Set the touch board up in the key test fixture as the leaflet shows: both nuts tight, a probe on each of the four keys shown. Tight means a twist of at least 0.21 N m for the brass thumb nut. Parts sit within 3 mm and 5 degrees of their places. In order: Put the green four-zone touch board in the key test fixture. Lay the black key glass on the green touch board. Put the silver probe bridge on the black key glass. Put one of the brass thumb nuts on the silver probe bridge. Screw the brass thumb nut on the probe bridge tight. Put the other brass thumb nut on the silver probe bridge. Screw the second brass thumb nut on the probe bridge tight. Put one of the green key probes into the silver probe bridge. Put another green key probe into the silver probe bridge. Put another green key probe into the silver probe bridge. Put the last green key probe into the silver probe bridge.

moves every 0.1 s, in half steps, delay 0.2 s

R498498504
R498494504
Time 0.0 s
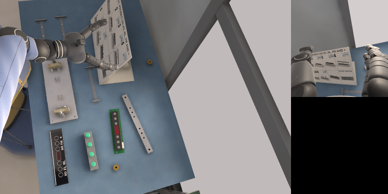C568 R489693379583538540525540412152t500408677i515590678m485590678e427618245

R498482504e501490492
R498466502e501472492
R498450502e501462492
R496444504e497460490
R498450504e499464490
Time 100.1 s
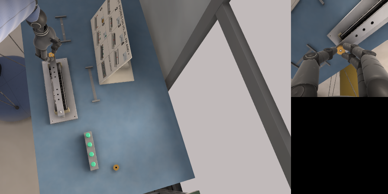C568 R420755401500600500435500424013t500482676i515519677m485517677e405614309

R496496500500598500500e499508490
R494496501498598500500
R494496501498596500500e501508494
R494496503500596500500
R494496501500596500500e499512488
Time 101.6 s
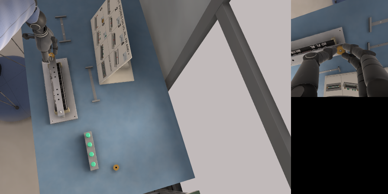C568 R419755399500600500523500597014t500482676i515518677m485518678e406619305

R499496506500592500500i500484494m500480492
R502496502500578500500i500487495m500476491
R502496500500562500500e497506490
R504496500500544500500i500490495m500476490
R502496502500526500500
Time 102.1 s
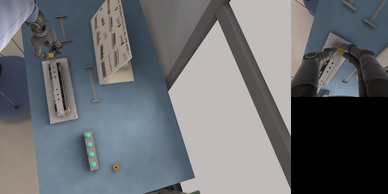C568 R418755400499600500583501556012t500482676i515514677m485521678e406621304

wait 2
Rt500524488i500491496m500477490
Rt500512495i500496498m500489496
Rt500499500i500501500m500500501
Rt500498500i500502500m500501500
Rt500498500i500503500m500503500
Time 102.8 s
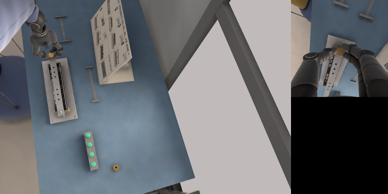C568 R418755400499600500589501546015t500481677i515514676m485522679e406621304

Rt500498500i500503500m500504500
Rt500492500i500511501m500508500
Rt500489499i500515501m500506499
Rt500493500i500515501
Ri500506501
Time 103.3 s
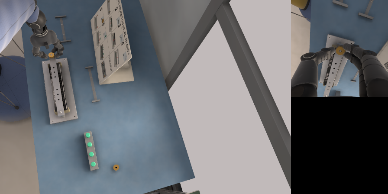C568 R419755400499600500589501545033t500471677i515525677m485529678e406621304

Ri500500501
R498490502i500498500
R498478502
R500464500
R500456498
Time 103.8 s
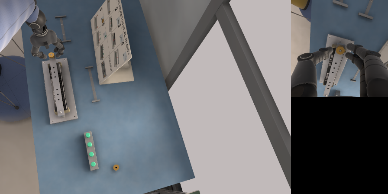C568 R419753400499600500589500546039t500469677i515530678m485530678e405620303

R511458489500498496500e470478481
R526468475499496490500e467486469
R544480460500492480500e461498453
R559488444501486468500e452510436
R570496431496474456500e451520428
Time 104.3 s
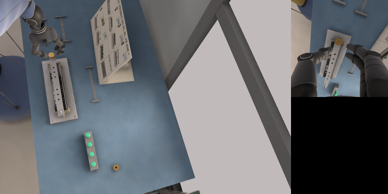C568 R425745394507600501587494548039t500469677i515530678m485530678e397615297

R575502423489464449500e455534428
R581506422480454454500e461542433
R585508420470446465500e466546441
R583510422464442477500e471546447
R579510424461442488500e474538454
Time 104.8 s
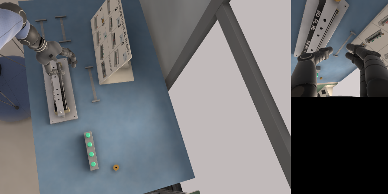C568 R447746373542591499558474578039t500469677i515530678m485530678e386623280

R575510423459442496500e474532460
R571508421460442498500e474528464
R568508417460442500500e475526468
R568510415460444502500e475524468
R568510411458442502500e477524472
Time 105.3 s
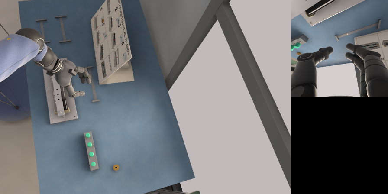C568 R467749352548588493507504600039t500469677i515530678m485530678e379630271

R565508407458442502500e478520476
R561508406458442504500e480518478
R555508402456442506500e482516480
R553508401456442506500e482514482
R551510399457442508500e485512485
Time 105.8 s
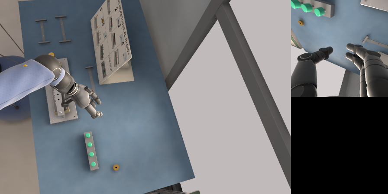C568 R484752326549586486456538581039t500469677i515530678m485530678e374634266

R550508395457440510500e487508489
R548506393466442521500e495526486
R546506395475448533500e511550487
R543510401488456541500e537544507
R540510410498466546500e566514540
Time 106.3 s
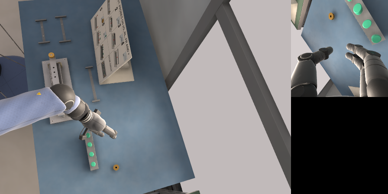C568 R497755298542589483417545532039t500469677i515530678m485530678e372639262

R539506420506472546500e586500562
R533506429510480539500e595506571
R530508435511486533500
R525512443508492525500
R520514456506496516500e571550549
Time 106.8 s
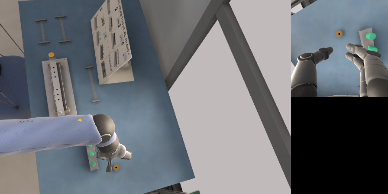C568 R506759276508600497401508511039t500469677i515530678m485530678e392641276

R511514471501498508500e545550528
R502512484e526534516
R500504496e517516512
hold
hold
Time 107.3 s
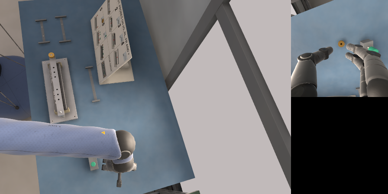C568 R509763268500600500400500509039t500469677i515530678m485530678e401648283

hold
R498510500
R496522498e512538499
R494538499e509552493
R492548497502500500500
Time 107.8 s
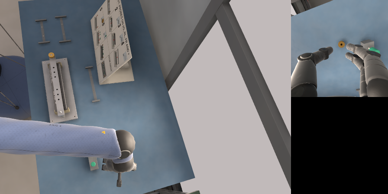C568 R509765268500600499400500508039t500469677i515530678m485530678e402651282

R492548499
R496538500500500500500
R498524502
R498512502
R496502502
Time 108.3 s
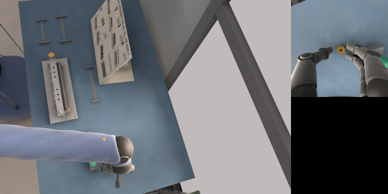C568 R508777268500600500400500508039t500469677i515530678m485530678e402658281

hold
hold
hold
Rt500505500i500495500m500496500
hold
Rt500506500i500495500m500496500
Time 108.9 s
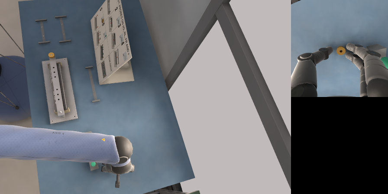C568 R508777268500600500400500508037t500469677i515529678m485529678e402659280

Rt500505500i500495500m500496500
Rt500505500i500495500m500496500
Rt500506500i500495500m500496500
Rt500506500i500495500m500496500
Rt500506500i500495500m500496500
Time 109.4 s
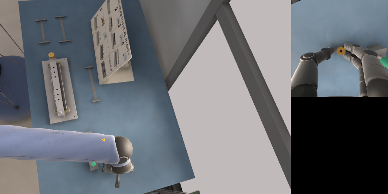C568 R508777268501600500400501508023t500476677i515521678m485523678e402659280

Rt500503500i500495500m500496500
Rt500504499i500497499m500498500
Rt500511495i500492496m500493497
Rt500518492i500487494m500488495
R496494502t500520491i500486494m500487495
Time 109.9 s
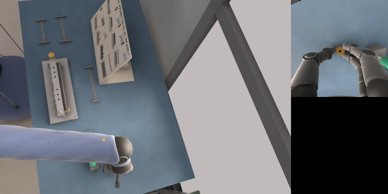C568 R508777268500600500400500508017t500480677i515518678m485520678e402659280

R496482502i500486495
R498462504t500517493
R496444504500496500500
R491436509500492500500i500485494
R483432516500486500500
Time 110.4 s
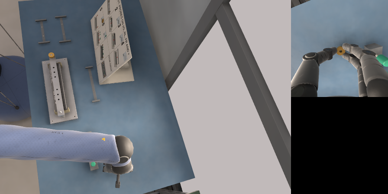C568 R508771268500600500400500507014t500482676i515518678m485519677e401655280

R468434527500476502500
R454440541500464502500
R439448554500452502500e456456476
R429456561500440500500e451456473
R424466566500432502500e449464473
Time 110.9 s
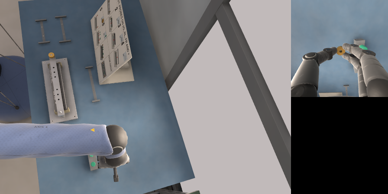C568 R499756276500600500402500480014t500482676i515518678m485519677e391643275

R420474570500428502500e454470476
R418480572502428502500
R418480572502428504500
R418482570502428504500
R418484572502428502500e464480485
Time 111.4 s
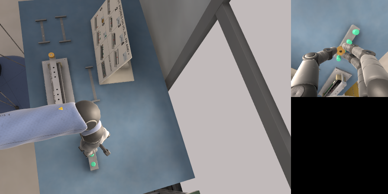C568 R478750294501600499434500425014t500482676i515518678m485519677e376634267

R418486572502428502500
R420484572500428502500
R418488572500432502500
R417490574502438504500
R420492572502450504500e479492492
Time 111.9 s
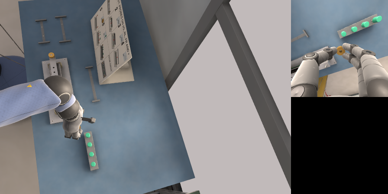C568 R458746312501600499493499400014t500482676i515518678m485519677e365629263

R430494563502466502500e484492496
R443500552502478502500
R457506538
R472508527500496502500
R483508516
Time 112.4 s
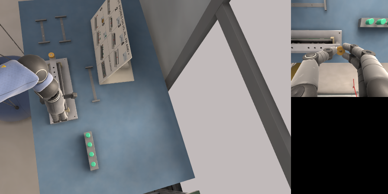C568 R441746327501600500522499402014t500482676i515518678m485519677e361627262

R493506509
hold
hold
hold
hold
R496496502
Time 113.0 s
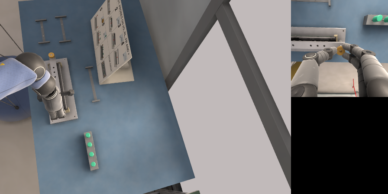C568 R439748329500600500522500403014t500482676i515518678m485519677e362628262

hold
hold
R498496504
hold
hold
R498504500
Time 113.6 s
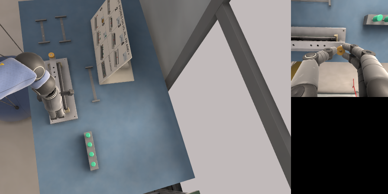C568 R439748329500600500522500403014t500482676i515518678m485519677e362628262

R498512498
R500512498
R500508500500498500500
R498506502500494500500
R496504504500486500500e499522488
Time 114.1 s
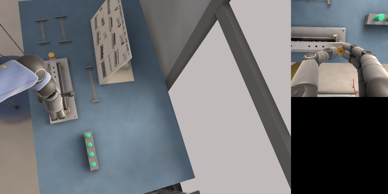C568 R439751329500600500523500403014t500482676i515518678m485519677e363629261

R496502504500478500500e500536484
R498502500500470500500
R498504500500466500500
R498506502500466500500
R496504504500468500500
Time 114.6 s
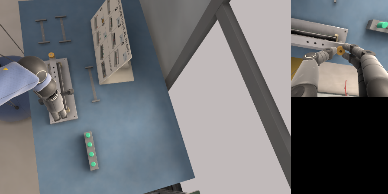C568 R439753329500600500544500410014t500482676i515518678m485519677e363634260

R496502502500470500500e498500498
R498502502500476500500
R498502502500484500500
R498500502500492500500
hold
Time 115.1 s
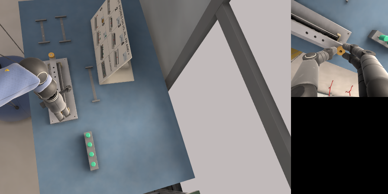C568 R439754329499600500564500423014t500482676i515518678m485519677e363633260

hold
R498496504500506498500t500519492i500482493m500485494
R498496504500514500500t500522490i500480491m500483493
R498496504500528500500m500482493
R500496504500546500500
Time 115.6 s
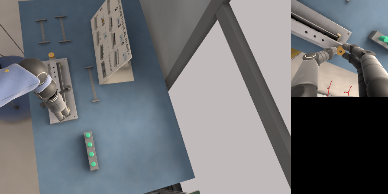C568 R439754329500600500561500421013t500482676i515517677m485519677e363634260

R500496504500570500500e500508496
R500496504500588500500
R500496504500596500500e499512494
R500496504500596500500
R500496502500598498500e497512494
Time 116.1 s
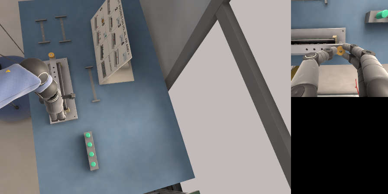C568 R439755329500600500500500400013t500482676i515517677m485519677e364635259

R498496502500598498500
R498496502500596500500
R498496502500596500500e500512496
R498496502500596500500
R498496504500596500500
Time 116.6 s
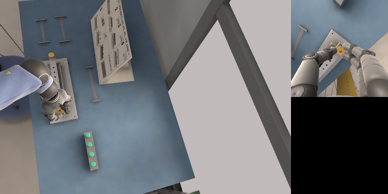C568 R440755328500600500422500437013t500482676i515517677m485518677e364638258

R498496502500598500500e500512496
R496496502498598500500
R496496504498598500500
R496496504500596500500e495510494
R496496504500596498500
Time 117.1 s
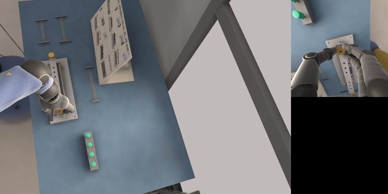C568 R440755327500600499402500522013t500482676i515517677m485518677e364641257

R496496504500596498500
R496496504500596500500e497514494
R496496504500598500500
R496496504500596500500e500510498
R496496504500596500500
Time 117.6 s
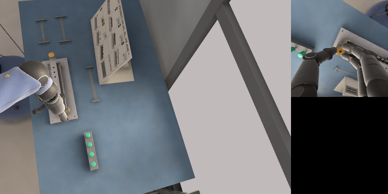C568 R439755327500600500456500590013t500481676i515516677m485517677e363643256

R497496506500596500500e500512496
R497496506500598500500
R497496506500598500500e498508496
R497496506500596500500
R497496506500596500500
